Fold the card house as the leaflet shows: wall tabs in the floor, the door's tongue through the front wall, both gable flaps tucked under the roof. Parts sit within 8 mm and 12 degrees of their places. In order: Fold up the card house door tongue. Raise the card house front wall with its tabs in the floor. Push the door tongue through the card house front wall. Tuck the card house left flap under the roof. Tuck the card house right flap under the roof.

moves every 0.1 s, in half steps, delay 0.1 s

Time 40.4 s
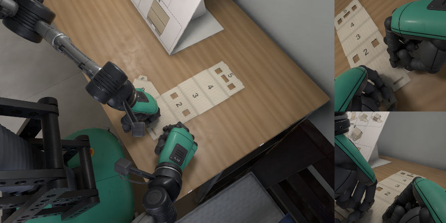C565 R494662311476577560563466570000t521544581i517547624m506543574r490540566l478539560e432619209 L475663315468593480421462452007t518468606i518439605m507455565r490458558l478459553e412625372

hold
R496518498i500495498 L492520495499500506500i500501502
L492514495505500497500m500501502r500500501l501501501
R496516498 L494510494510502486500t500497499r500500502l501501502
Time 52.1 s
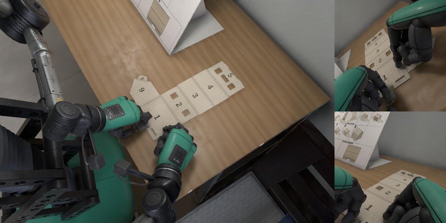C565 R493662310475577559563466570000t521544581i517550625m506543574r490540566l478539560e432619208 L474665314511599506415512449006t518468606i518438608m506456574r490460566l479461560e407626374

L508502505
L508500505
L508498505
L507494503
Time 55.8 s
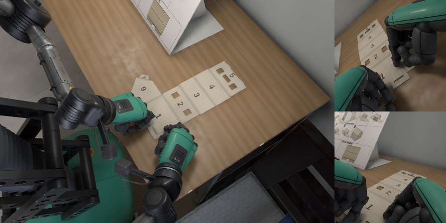C565 R494662311476577559563466570000t521544581i517551625m506543574r490540566l478539560e432619209 L474664315497600498415496448000t517463607i519442608m506456574r490460566l479461560e408626373

Ri499500499 Lt500499500
Lt500498500
Lt500497500
Lt500496500
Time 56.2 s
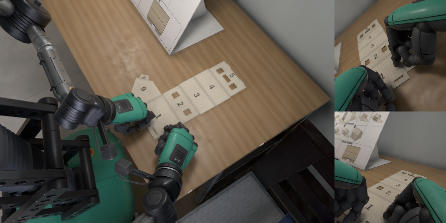C565 R494662311476577559563466570000t521544581i517551625m506543574r490540566l478539560e432619209 L474664315497600498415496448000t518461607i518440608m506456574r490460566l479461560e408626373

Lt500496500
Lt500500499i500503499r500500499
Lt501498497i501506497m500500497r500500497l500499498
L503498501t501496497i501508497l501500497
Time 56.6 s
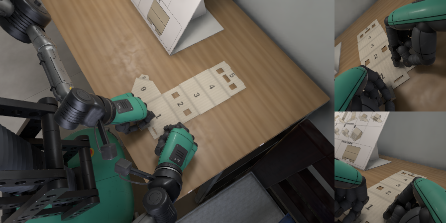C565 R494662311476577559563466570000t521544581i517551625m506543574r490540566l478539560e432619209 L474664315497600498415496448000t518458606i518441608m506456573r490460565l479461559e408626373

L504496500498502501500m500500497r500500497l501499497
L504492500496502505500i501506497m500500497r500500497l501499497
L506490501494500509500i501506497m500500497r500500497
L507490503491500513500m500500497r500500497l500500498
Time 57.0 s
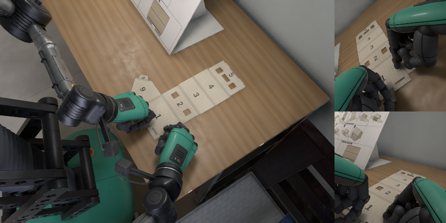C565 R494662311476577559563466570000t521544581i517550625m506543574r490540566l478539560e432619209 L475663315494600496414492449000t518457605i518443608m506456569r490460561l479460555e408626373

L509490504492500514500m500500497r500499497l500500498
L510490505492500514500t500496498m500500497l500500498e516494499
Ri499501500 L512490504491500515500m500500497r500499498l500499498
L513492506492500514500m500500497r500499498l500499498
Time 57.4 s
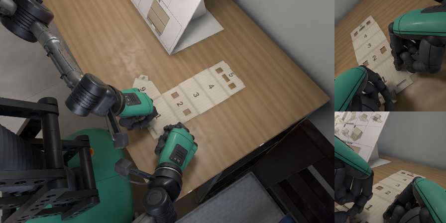C565 R494662311476577559563466570000t521544581i517551625m506543574r490540566l478539560e432619209 L476661315483598490416480450000t518457605i519444607m506456565r490459558l479460553e411625373

L513494506493500511500
L510498505495500508500
L507500503498500504500m500499499r499499499l500499499
hold
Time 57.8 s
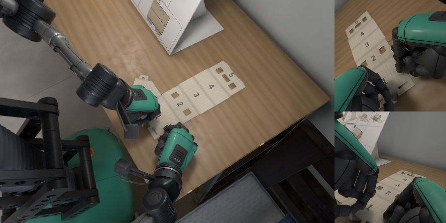C565 R494662310476577559563466570000t521544581i517551625m506543574r490540566l478539560e432619209 L477660316477596486417473451000t517458605i519444607m506456563r490458556l478458551e412624373

hold
hold
L507500503499500503500
L510500505497498507500
L510500505495498508500
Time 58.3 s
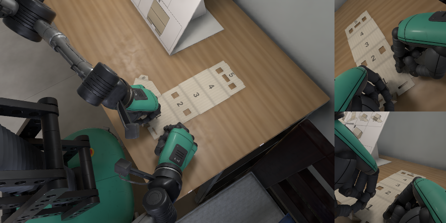C565 R494662310476577559563466570000t521544581i517551625m506543574r490540566l478539560e432619209 L477660316476596485418472451000t517458605i519444607m506455562r490457556l478458551e413624372

L510500505497500507500
L508502505498500504500
hold
hold
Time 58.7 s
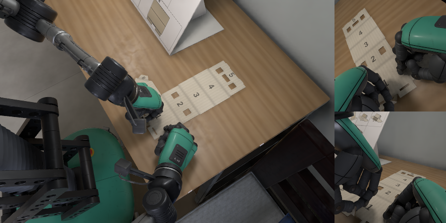C565 R494662310476577559563466570000t521544581i517551625m506543574r490540566l478539560e432619209 L478659316472594483419467451000t517458605i519444607m506455562r490457556l478458551e413624372

L503500501500500500500
hold
L503502501
hold
